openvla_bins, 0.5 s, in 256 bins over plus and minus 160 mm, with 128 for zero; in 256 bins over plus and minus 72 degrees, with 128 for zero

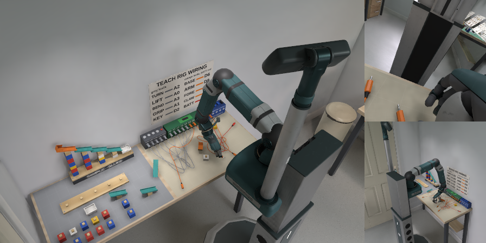R 199 177 1796, 22 63 75, 31 69 -66, 16, tips 17 25 106, 17 68 108, 6 44 74. Base. Camera 1449, 1 -70 -71

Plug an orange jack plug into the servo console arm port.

146 151 159 129 142 134 41 128 129 128 128 128 128 128 128 128 128 128 128
